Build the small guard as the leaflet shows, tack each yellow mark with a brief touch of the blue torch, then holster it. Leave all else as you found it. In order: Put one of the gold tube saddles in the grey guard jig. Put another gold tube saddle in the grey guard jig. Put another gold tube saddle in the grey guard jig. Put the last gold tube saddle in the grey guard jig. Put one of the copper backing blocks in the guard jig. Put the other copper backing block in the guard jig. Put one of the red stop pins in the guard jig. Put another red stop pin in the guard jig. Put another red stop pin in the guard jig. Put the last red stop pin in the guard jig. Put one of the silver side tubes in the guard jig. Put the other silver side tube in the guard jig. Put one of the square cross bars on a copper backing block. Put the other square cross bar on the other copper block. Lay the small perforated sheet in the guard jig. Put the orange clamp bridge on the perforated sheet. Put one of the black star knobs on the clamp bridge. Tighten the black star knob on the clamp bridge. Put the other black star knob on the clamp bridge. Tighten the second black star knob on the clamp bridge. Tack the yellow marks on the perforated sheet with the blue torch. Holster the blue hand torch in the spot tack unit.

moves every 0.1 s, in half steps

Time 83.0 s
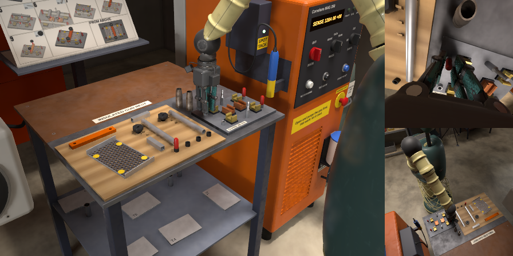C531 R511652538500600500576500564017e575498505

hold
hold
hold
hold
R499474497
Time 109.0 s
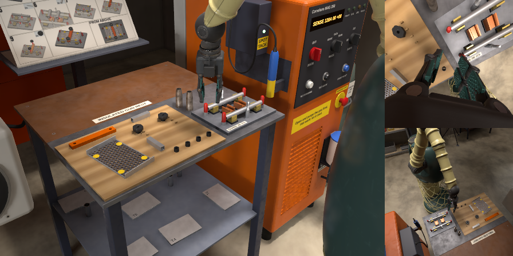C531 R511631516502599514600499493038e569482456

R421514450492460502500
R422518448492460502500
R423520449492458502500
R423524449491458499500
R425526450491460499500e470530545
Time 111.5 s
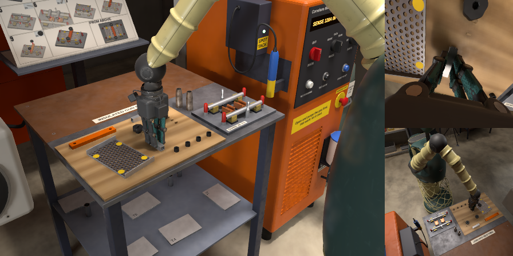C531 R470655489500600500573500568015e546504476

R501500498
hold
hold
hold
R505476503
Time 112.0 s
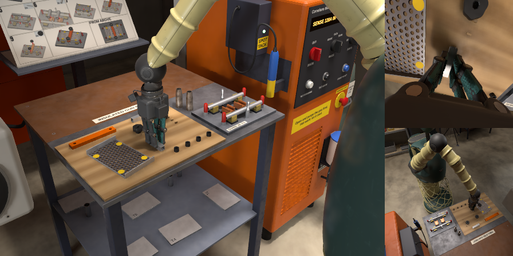C531 R470654489500600500573500568015e546504476

R514452512
R540440534498502499500
R569444555
R585456571500502500500
R590470574e577468544
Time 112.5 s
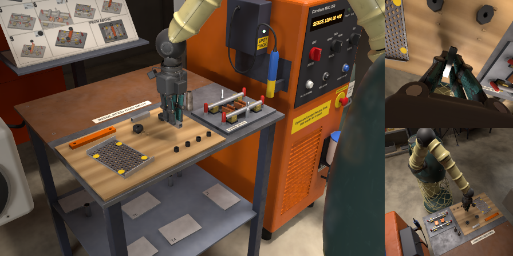C531 R486640502499600500574501567015e562493481

R590478574501502498500e573476546
R590484577
R592488578
R593490576501502498500
R592494575
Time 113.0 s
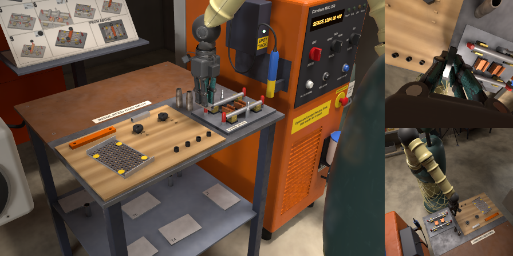C531 R512637524499600500575501566015e583488494

R590498577501502498500
R592504578e567498544
R590508577501502498500
R587512572
R578516564501502498500
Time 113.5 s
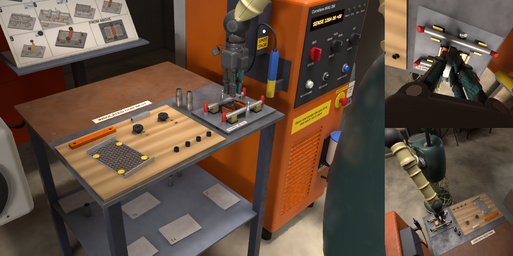C531 R536639544499600499576501565015e601487506

R554522545
R532524528
R514516512
hold
hold
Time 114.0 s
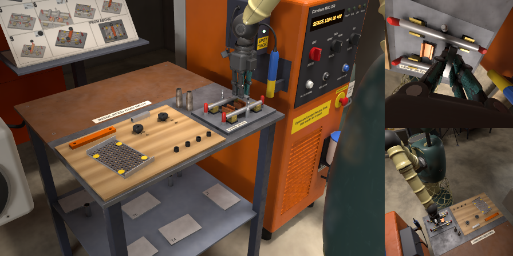C531 R543643550500600500576500565015e604489510

R500498500
hold
R500508500
R498518499
R498522499
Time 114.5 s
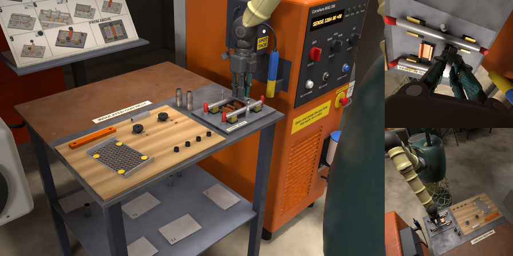C531 R543645550500600500576500565015e603490511

R500520500
R500516500
R500512500
R500510500
R501508498
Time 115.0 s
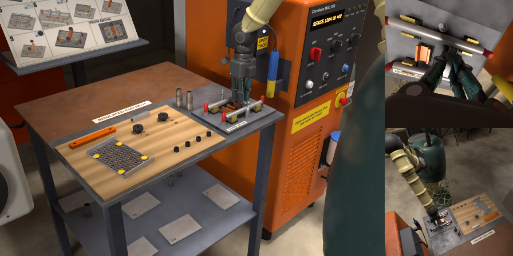C531 R543650550500600500576500565015e600493513

hold
hold
R498500499500500500514
R498498499500500500510
R500496500
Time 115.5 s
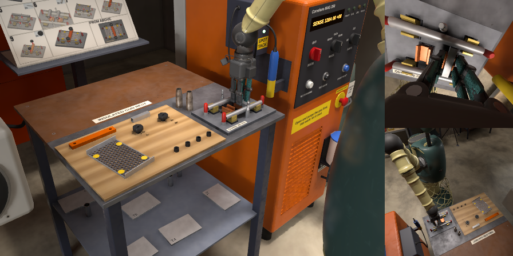C531 R542650550500600500576500565025e600493513

hold
hold
hold
hold
hold
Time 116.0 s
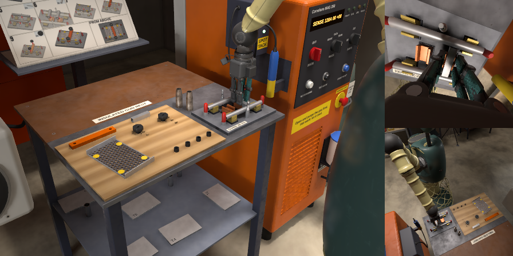C531 R543649550500600500576500565025e600492513

R497472498e519490493
R489448498500496500513e533480483
R467438492500478500500e526486486
R441446485500462500500e513496499
R422460484500456500500e496508509
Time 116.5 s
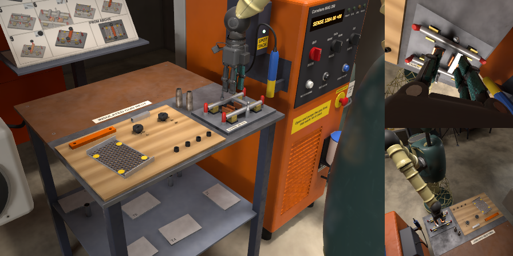C531 R533636548500600500562500578038e605489511

R415474484500454500500e479518517
R408484482500454500500e468524522
R407488481500454500500
R407494481500456500500
R407498481499456502500
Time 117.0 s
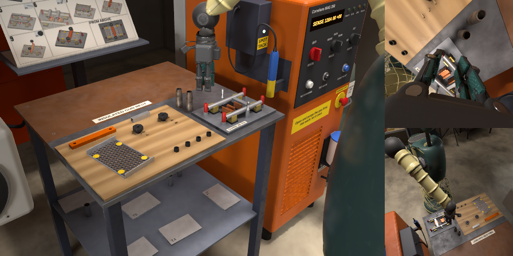C531 R508633543501600500522500597038e596496515

R407502481499456502500
R406504483501456503500
R404506482501456503500
R407510481500456500500
R408514482500456500500
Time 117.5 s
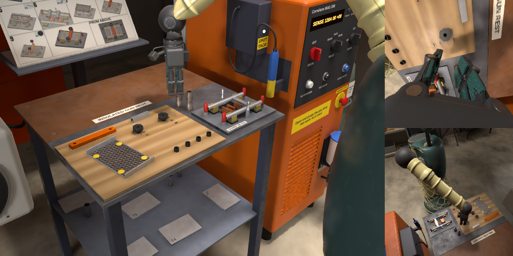C531 R481635538501600500479501598038e580507520

R408518482501456503500e443554517
R411522482501456503500
R416528482501456503500
R422534484501458503500
R432538486499460502500
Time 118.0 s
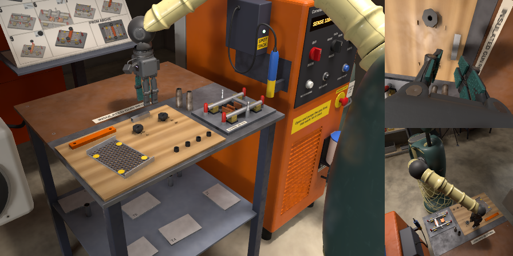C531 R458642533501600500441501581038e563522523

R455538492499472502500
R476536496502484501500
R491520499
hold
R501498498
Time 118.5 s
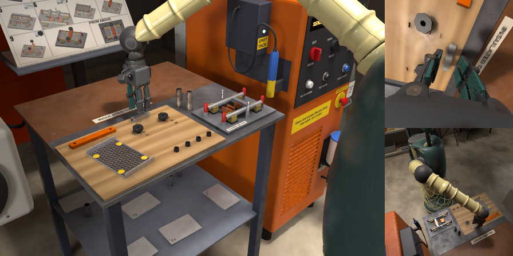C531 R453648532501600500432501574038e556530523

hold
R500502500
R500510500
R500518500500498500500
R500522500
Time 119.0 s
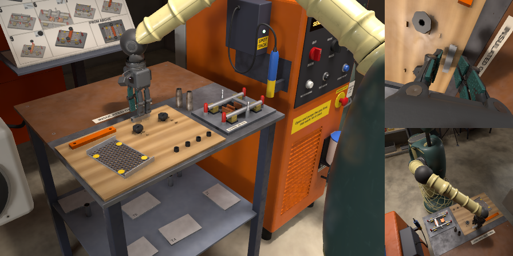C531 R453651532501600500432501573038e556531524

R500522500500500500490
R501518498
R499512497
hold
R500500500
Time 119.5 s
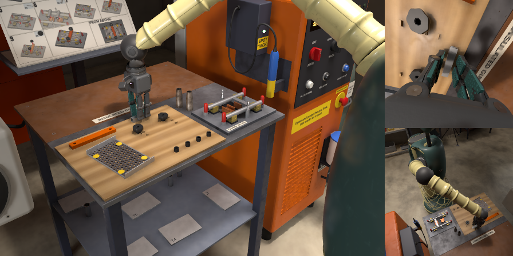C531 R453655532501600500432501573028e554533524

R500498500500500500472
hold
hold
hold
hold
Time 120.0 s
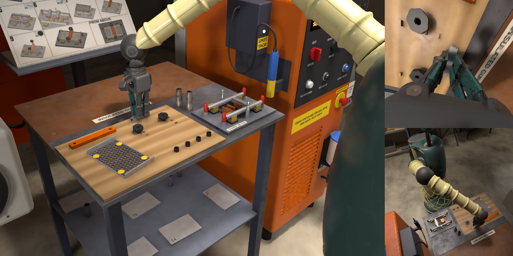C531 R453655532501600500432501573015e554533524

hold
R503478499500502500500
R510456499500506500500e525476502
R532446502500522500500e538458501
R554450505500538500500
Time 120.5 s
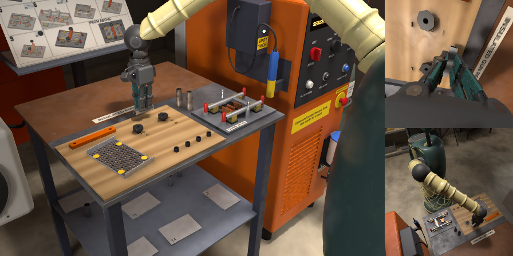C531 R460644533500600500445500583015e562523523

R566458506500544500500
R573468506498544499500
R575476507498544499500
R579480507498546499500
R582482507499544497500
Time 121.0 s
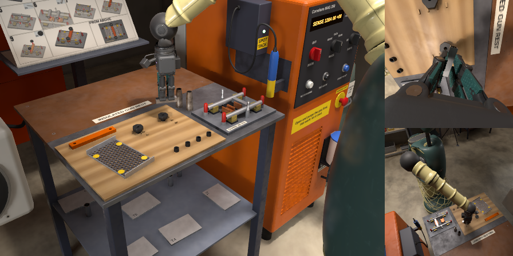C531 R479638535499600499481501598015e574511521

R581484508501544498500
R581490508501544498500
R582492507499544497500e547462483
R581494508498544499500
R583496509500544500500
